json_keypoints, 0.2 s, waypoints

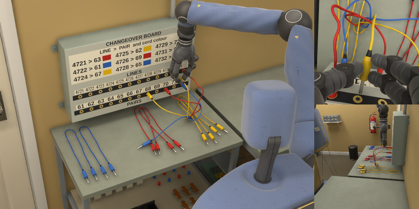R 916 -308 218, 4 0 -100, -11 99 0, 7, tips 0 -16 176, 15 15 177, -15 12 178. Base. Camera -484 616 1312, 69 -40 -60, -48 -88 3
{"arm": {"points": [911.4, -308.3, 337.9, 917.5, -321.9, 218.0, 914.5, -294.6, 217.9], "thumb": [0.0, -16.2, 175.6], "index": [15.2, 15.2, 176.8], "middle": [-15.2, 12.3, 177.9]}, "base": [0.0, 0.0, 0.000]}

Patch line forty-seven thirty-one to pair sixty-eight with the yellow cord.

{"arm": {"points": [909.8, -308.2, 339.3, 916.1, -318.5, 219.5, 913.9, -298.6, 219.4], "thumb": [0.0, -2.7, 170.1], "index": [15.2, 5.9, 173.3], "middle": [-15.2, 1.3, 173.3]}, "base": [0.1, 0.0, 0.000]}
